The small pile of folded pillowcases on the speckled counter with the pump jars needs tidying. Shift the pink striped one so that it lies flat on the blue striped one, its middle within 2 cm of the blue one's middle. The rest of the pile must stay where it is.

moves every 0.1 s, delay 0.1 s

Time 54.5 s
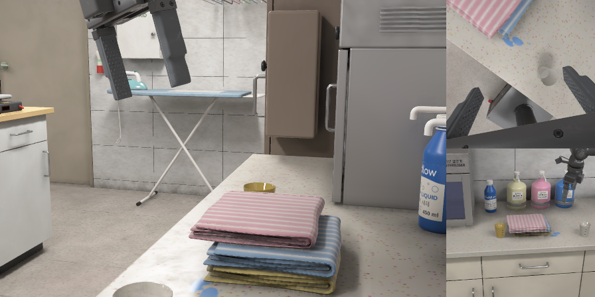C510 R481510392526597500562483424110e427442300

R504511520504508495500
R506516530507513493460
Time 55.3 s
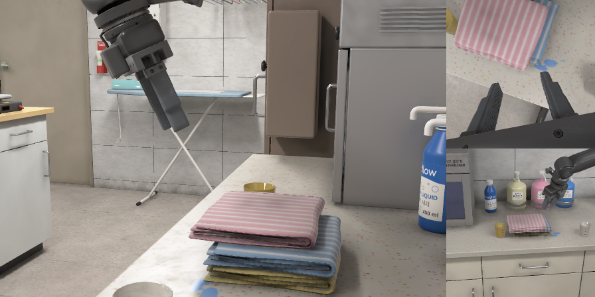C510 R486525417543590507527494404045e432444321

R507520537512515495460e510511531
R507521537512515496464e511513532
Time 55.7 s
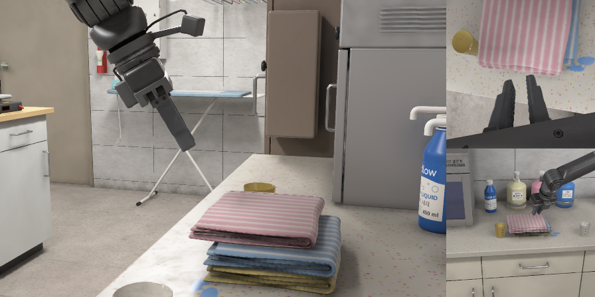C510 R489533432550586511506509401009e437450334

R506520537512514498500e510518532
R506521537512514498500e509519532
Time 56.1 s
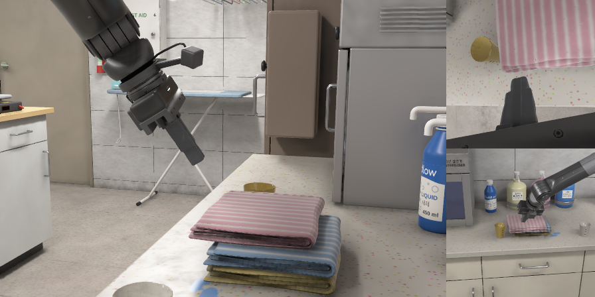C510 R491542447555583513487524404000e441458347

R504515527509510501500
R503511520506507500500
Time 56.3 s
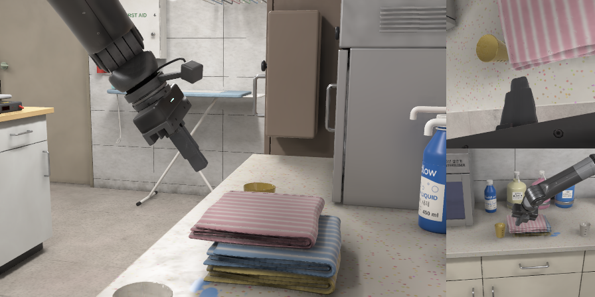C510 R492545453555582514479530407000e443462352

R502505511504504500500
R501503504
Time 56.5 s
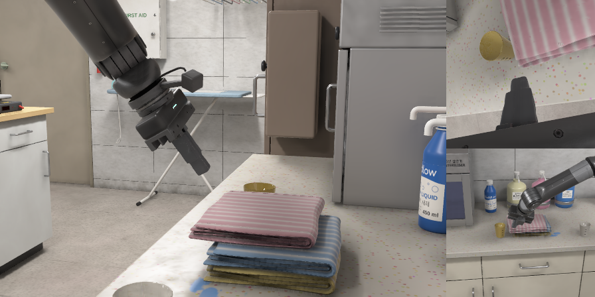C510 R493547456556582515476533409000e443463355

hold
hold
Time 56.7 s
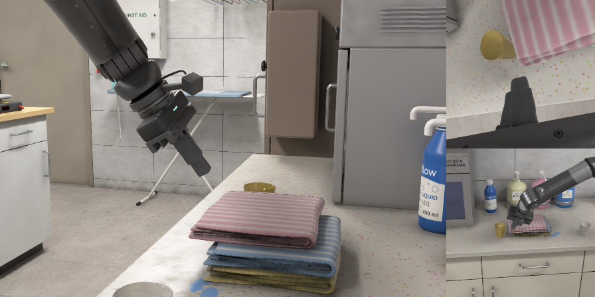C510 R493547456556582515476533409000e443463355

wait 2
R500508500499500501500
R501516500499499502500
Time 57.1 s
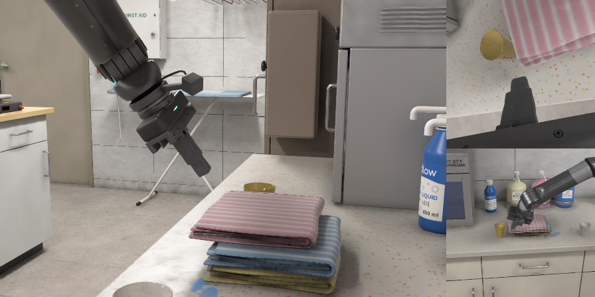C510 R493547456556582515476533409000e443464355

R503524499499499503500
R505524497499499503500
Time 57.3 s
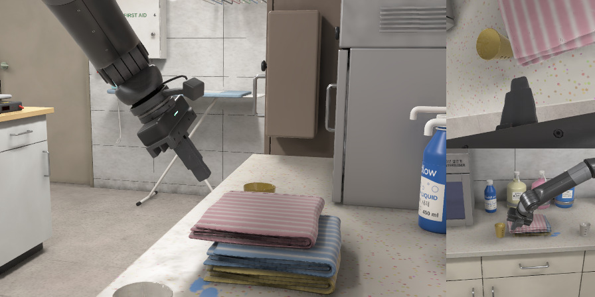C510 R493551456554583515476532408000e445466356

R507520496499499502500
R508513495499499501500e509509497
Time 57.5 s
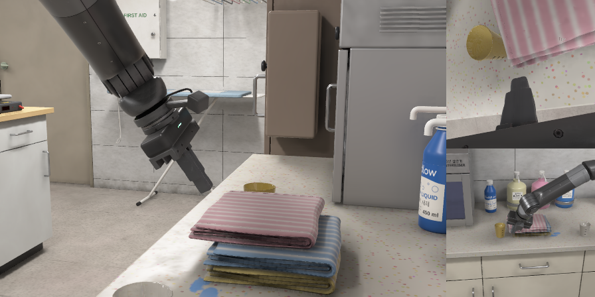C510 R494556456552584515476531408000e446468356

R509506492
R509501489
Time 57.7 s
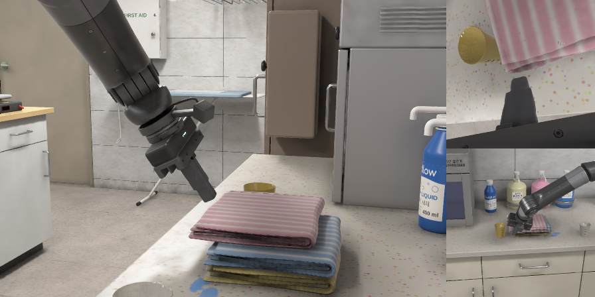C510 R496558454552584514476530408000e448469355

R508498487
R508499487
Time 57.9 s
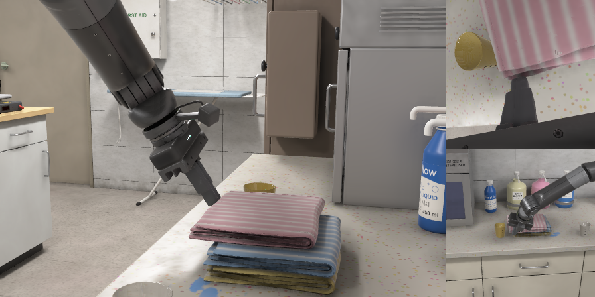C510 R498558452552584514476530408000e448468353

R508499488
R509499487500500501500
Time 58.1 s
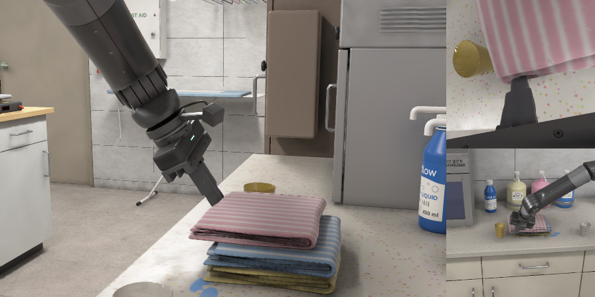C510 R499558449552584514477530408000e448467351

R509499487
R508499488
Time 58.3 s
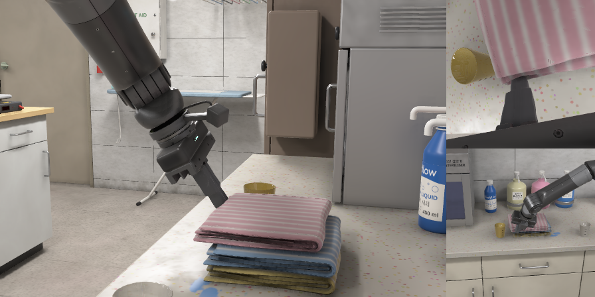C510 R501558447551585514476530408000e449467349

R507499490
R505499493
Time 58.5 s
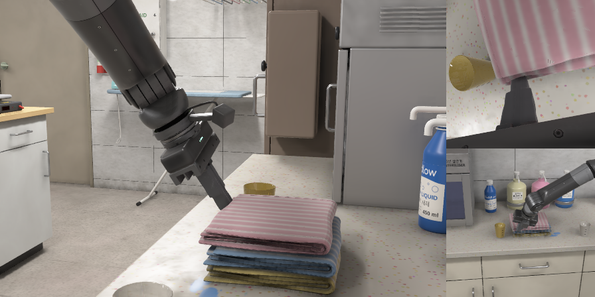C510 R503558444551585515476530408000e449466347

hold
R501499499
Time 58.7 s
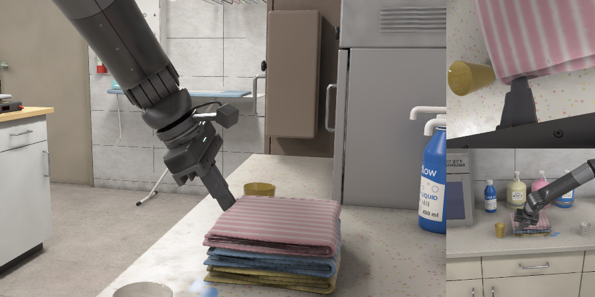C510 R504558443551585515476530408000e449466347

hold
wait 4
R493497500500500499500
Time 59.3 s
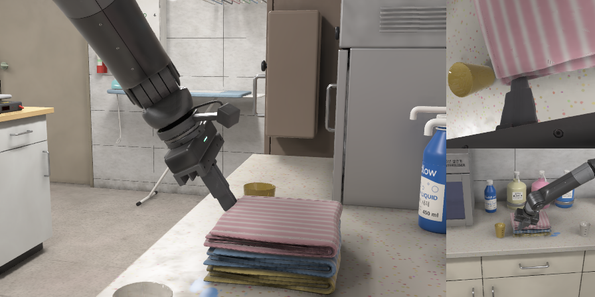C510 R504558443551585515476530408000e449466347

R486493501499500498540
R480481500499500497540e488485498
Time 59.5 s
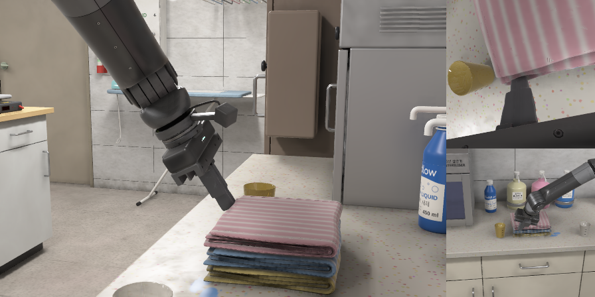C510 R501556443552584514477530408000e447464347

R479472497499500497540
R482463493499500496540
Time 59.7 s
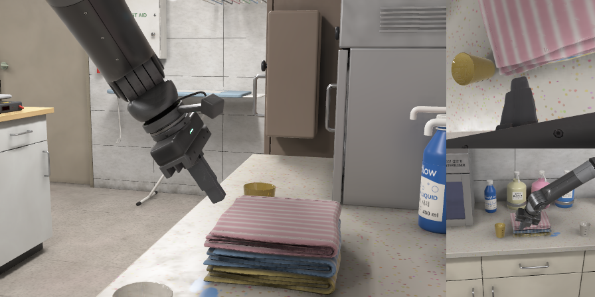C510 R497551443554583514477530407001e444460346

R486461490499500496540
R492461489499500496540
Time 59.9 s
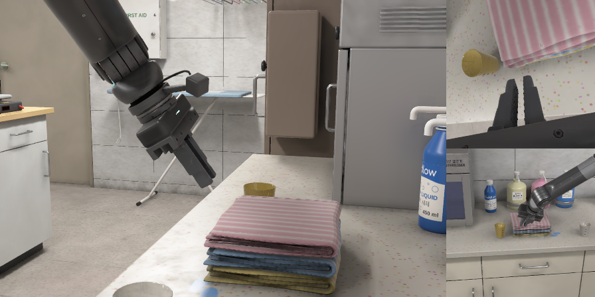C510 R494543441557581513478530407019e440455344

R494465490499500497540e485482486
R496473492499500498540
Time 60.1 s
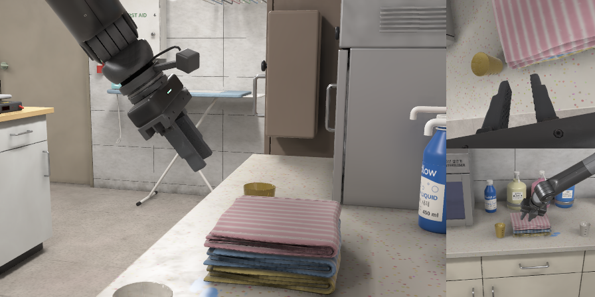C510 R493536439558580513479530407037e436451341

R498482494499500499540
R499491497500500499540
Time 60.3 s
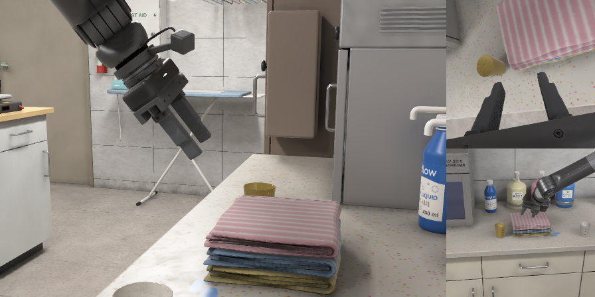C510 R492532438559580512480530407055e434449339

R500497499500500499540
R500500500500500500540
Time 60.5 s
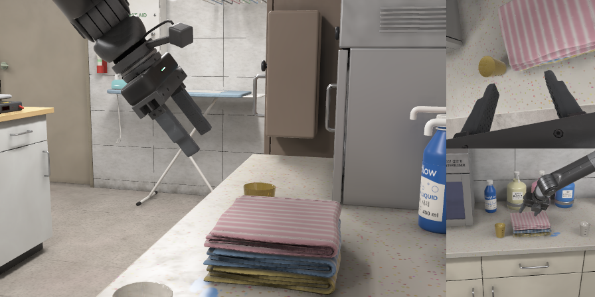C510 R492531437560579512480530407073e434448339

R500500500500500500537
R500500500
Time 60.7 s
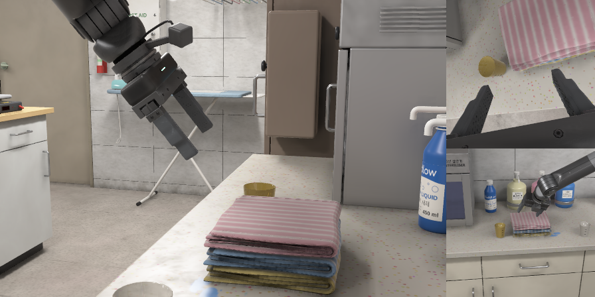C510 R492531437560579512480530407091e434449339

hold
hold
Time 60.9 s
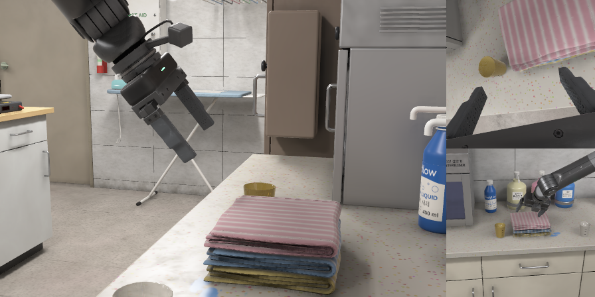C510 R492531437560579512480530407109e434449339

hold
hold
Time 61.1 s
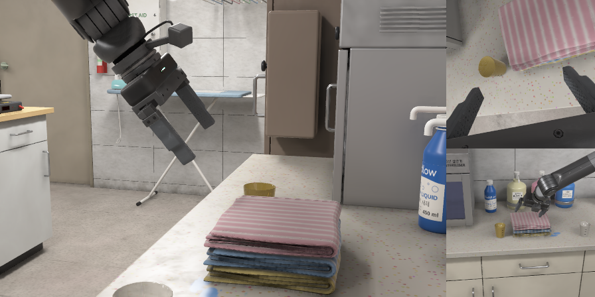C510 R492531437560579512480530407110e434449339

hold
hold
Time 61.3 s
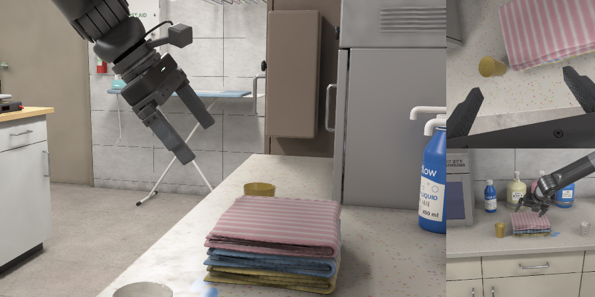C510 R492531437560579512480530407110e434449339

hold
hold
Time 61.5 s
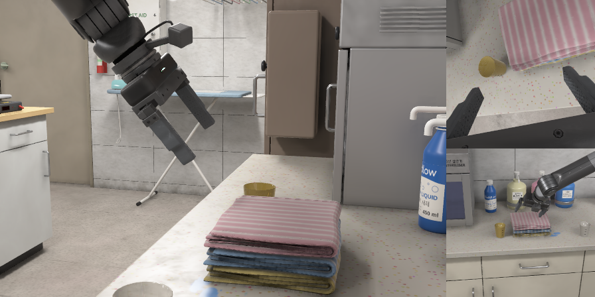C510 R492531437560579512480530407110e434449339

hold
hold
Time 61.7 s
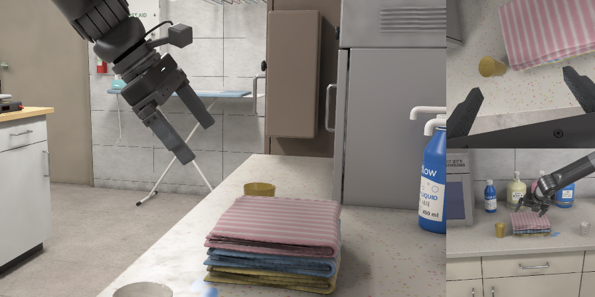C510 R492531437560579512480530407110e434449339

done
